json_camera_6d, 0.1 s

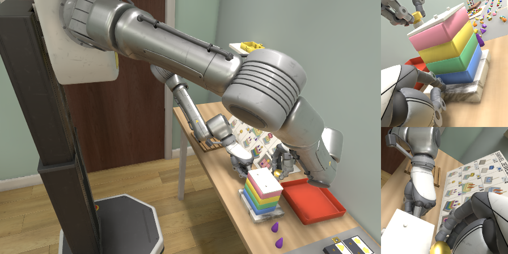R 295 149 828, -7 82 57, -9 -58 81, 21, tips 16 32 134, 25 69 135, 7 69 134, -11 47 60. L 197 208 992, 2 94 35, -82 -18 54, 0, tips 27 -85 102, 31 -118 132, 5 -44 71, -11 -41 63. Base. Camera 1550, 6 -81 -58
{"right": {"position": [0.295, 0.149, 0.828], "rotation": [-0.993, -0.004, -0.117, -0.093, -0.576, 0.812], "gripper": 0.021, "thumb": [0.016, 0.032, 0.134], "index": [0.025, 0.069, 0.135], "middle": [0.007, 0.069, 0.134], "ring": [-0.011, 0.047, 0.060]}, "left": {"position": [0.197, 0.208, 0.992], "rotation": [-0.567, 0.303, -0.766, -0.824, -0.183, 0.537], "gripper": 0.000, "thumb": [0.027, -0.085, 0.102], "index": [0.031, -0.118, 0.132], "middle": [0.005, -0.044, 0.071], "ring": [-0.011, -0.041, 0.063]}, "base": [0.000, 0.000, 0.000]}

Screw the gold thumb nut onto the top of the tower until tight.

{"right": {"position": [0.297, 0.148, 0.829], "rotation": [-0.970, -0.187, 0.157, 0.236, -0.551, 0.801], "gripper": 0.006, "thumb": [0.018, 0.058, 0.125], "index": [0.024, 0.059, 0.132], "middle": [0.007, 0.059, 0.130], "ring": [-0.011, 0.046, 0.060]}, "left": {"position": [0.196, 0.212, 0.997], "rotation": [-0.563, 0.309, -0.766, -0.826, -0.207, 0.524], "gripper": 0.000, "thumb": [0.027, -0.086, 0.103], "index": [0.029, -0.112, 0.134], "middle": [0.006, -0.043, 0.070], "ring": [-0.011, -0.041, 0.063]}, "base": [0.000, 0.000, 0.000]}
